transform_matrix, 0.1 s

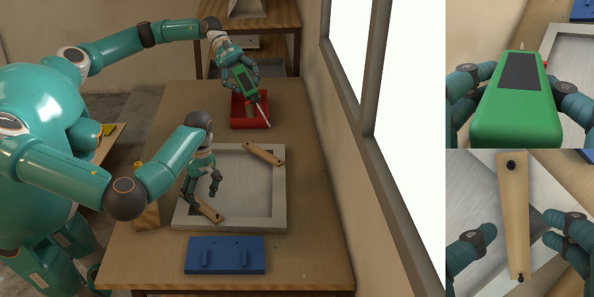R 480 -78 79, -1 2 -100, -75 -66 0, 42, tips 0 -30 145, 12 29 147, -12 29 147. L 605 189 295, 47 -67 -57, -88 -30 -38, 35, tips 0 27 144, 12 -26 146, -12 -26 146. Base. Camera 623 -1105 870, -7 85 -52, 100 5 -5
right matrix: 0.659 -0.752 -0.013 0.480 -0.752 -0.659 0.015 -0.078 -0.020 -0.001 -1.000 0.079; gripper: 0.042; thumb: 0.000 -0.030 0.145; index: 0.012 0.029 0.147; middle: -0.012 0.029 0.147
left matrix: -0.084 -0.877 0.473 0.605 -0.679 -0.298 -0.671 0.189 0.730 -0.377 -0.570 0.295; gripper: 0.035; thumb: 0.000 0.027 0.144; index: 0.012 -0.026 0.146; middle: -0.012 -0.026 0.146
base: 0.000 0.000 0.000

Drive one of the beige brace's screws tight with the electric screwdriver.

right matrix: 0.660 -0.752 -0.014 0.486 -0.751 -0.660 0.015 -0.090 -0.021 0.001 -1.000 0.089; thumb: 0.000 -0.029 0.145; index: 0.012 0.028 0.147; middle: -0.012 0.028 0.147
left matrix: -0.084 -0.877 0.474 0.605 -0.679 -0.298 -0.671 0.189 0.729 -0.378 -0.570 0.296; gripper: 0.020; thumb: 0.000 -0.007 0.130; index: 0.012 0.002 0.135; middle: -0.012 0.002 0.135
